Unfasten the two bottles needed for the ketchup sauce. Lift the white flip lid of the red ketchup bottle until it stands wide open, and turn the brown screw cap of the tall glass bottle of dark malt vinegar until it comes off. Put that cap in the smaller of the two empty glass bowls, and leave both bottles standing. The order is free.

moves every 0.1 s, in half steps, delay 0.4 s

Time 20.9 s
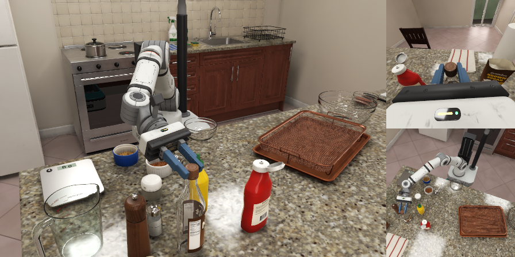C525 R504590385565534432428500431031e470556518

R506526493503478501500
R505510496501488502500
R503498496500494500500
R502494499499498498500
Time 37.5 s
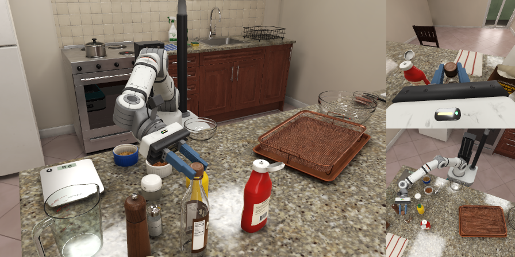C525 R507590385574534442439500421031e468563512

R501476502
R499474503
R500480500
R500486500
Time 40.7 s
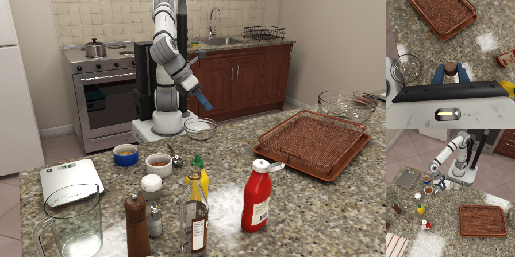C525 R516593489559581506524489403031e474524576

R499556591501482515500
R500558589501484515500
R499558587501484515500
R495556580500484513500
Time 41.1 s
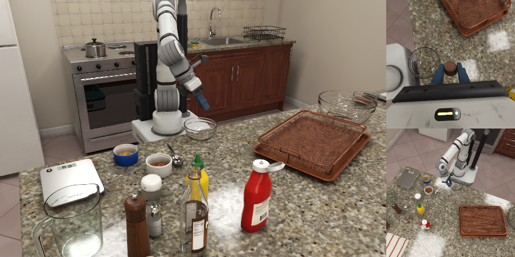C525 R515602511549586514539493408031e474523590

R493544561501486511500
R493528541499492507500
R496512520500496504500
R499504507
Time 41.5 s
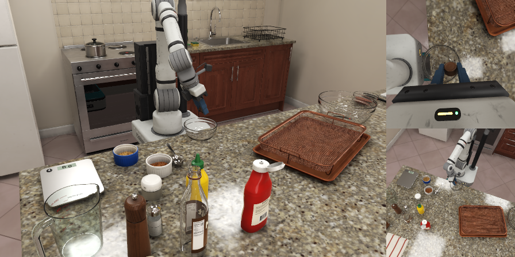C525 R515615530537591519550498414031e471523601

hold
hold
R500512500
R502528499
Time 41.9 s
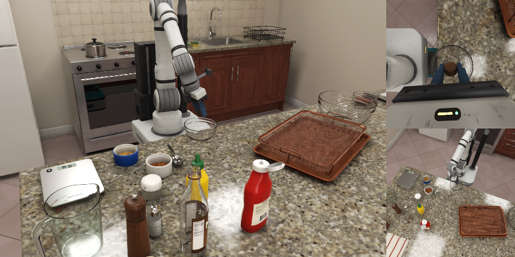C525 R513620538531593520555500417031e469524606

R502548499
R500562500
R500568500
R500566500
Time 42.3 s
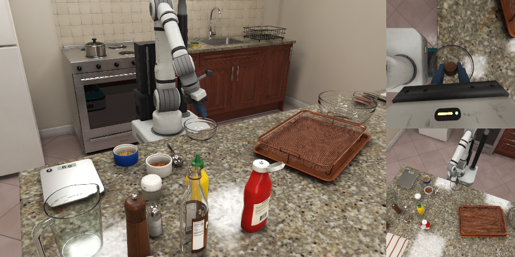C525 R514622538531593521555500417031e469524605

R500550500
R500532500
R499514503
hold
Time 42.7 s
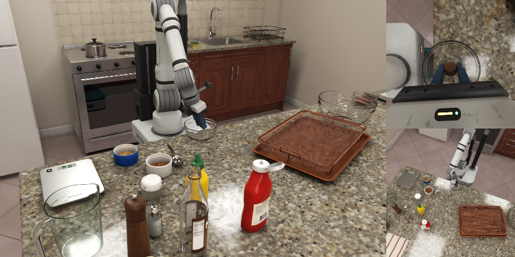C525 R514635538531593521555500417031e472523597

hold
R500500500
hold
R500504500
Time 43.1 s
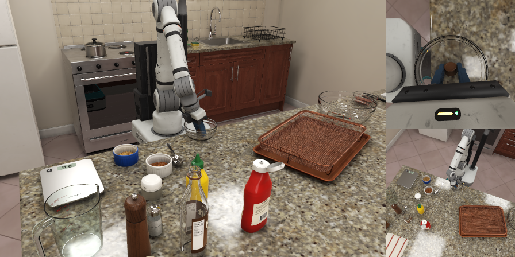C525 R514641538531593521555500417031e474523591

R500506500
R500508500
R500508500
R500506500
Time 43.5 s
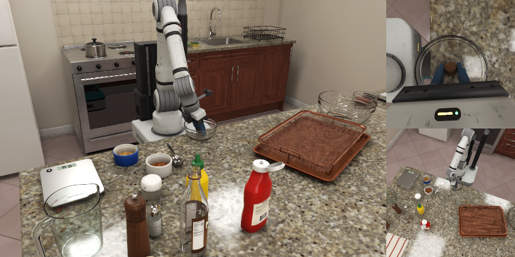C525 R514641538531593521555500417031e474523591

R500500500
hold
hold
hold
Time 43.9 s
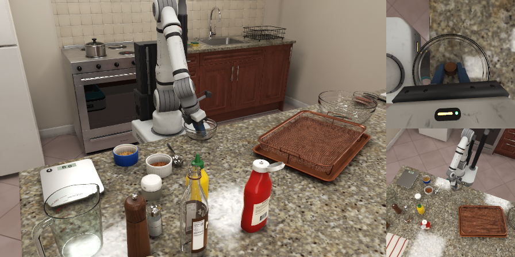C525 R514643538531593521555500417031e474523590

hold
hold
R500500500500500500522
hold
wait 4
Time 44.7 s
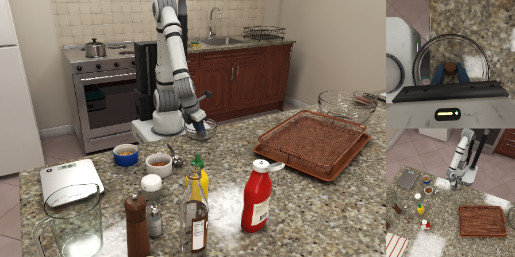C525 R514643538531593521555500417033e474523590

R500498500
R500484500
R500468500
R500446500
R499430498
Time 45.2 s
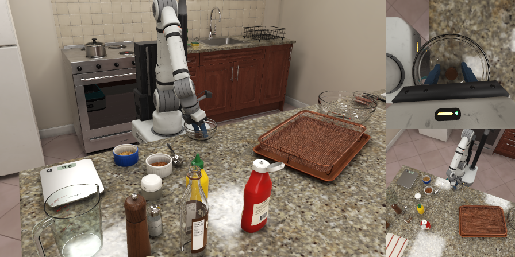C525 R514643538531593521555500417053e474523590

R494418496
R488416493
R482420486
R480430485
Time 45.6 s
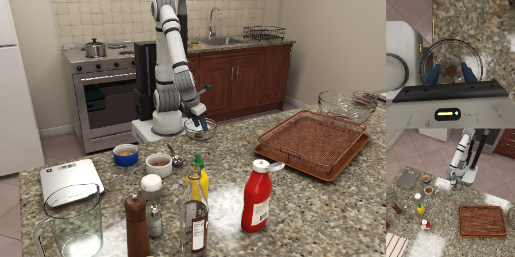C525 R514634538531593520555500416053e472523595

R483448488
R488468493
R495484494
R499494498
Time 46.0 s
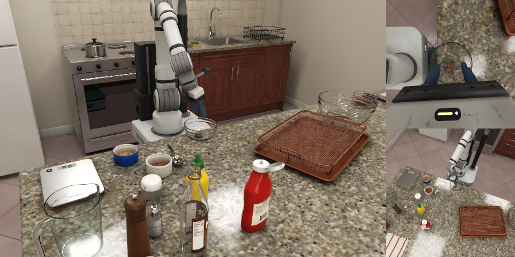C525 R511617536531593520555500416053e469524606

hold
hold
hold
hold
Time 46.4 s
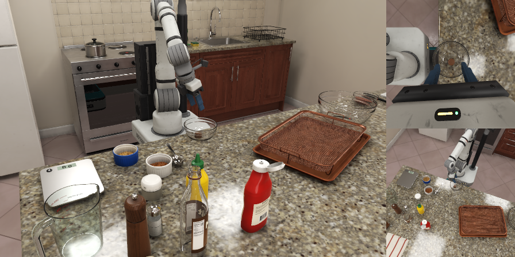C525 R509610534531593520555500416053e469524608

hold
hold
hold
hold
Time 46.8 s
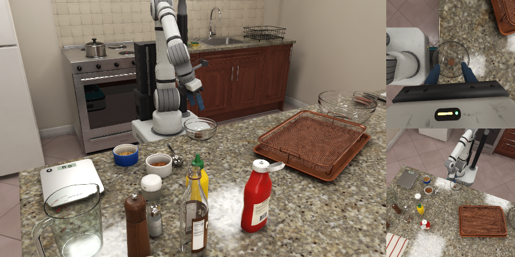C525 R509610534531593521555500417053e469524608

hold
hold
hold
hold
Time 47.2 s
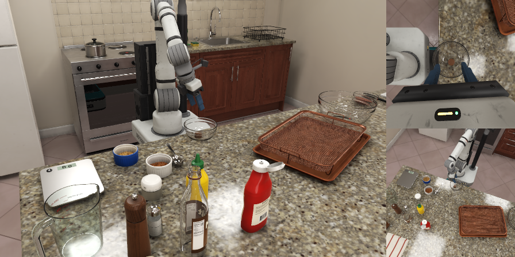C525 R509610534531593521555500417053e469524608

done
